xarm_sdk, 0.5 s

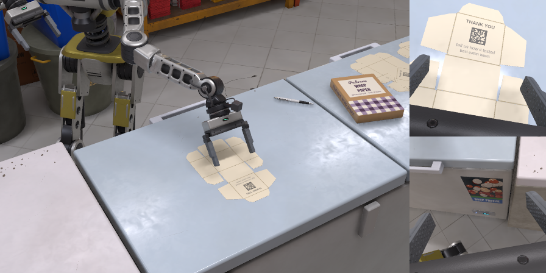R 330 2 251, 33 68 -66, 90 -44 0, 110. L 526 681 59, 47 45 -76, 70 -72 1, 110. Camera 1677 906 1044, -76 -21 -62, -25 97 -1
right.set_servo_cartesian([330.0, 2.0, 250.9, 179.9, -49.0, 64.0])
right.set_gripper_position(850)
left.set_servo_cartesian([525.7, 681.0, 59.2, 179.5, -40.2, 44.5])
left.set_gripper_position(850)

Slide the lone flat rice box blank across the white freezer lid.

right.set_servo_cartesian([329.9, 1.9, 250.8, 179.9, -49.0, 64.0])
left.set_servo_cartesian([526.7, 684.2, 36.9, 180.1, -40.5, 44.1])
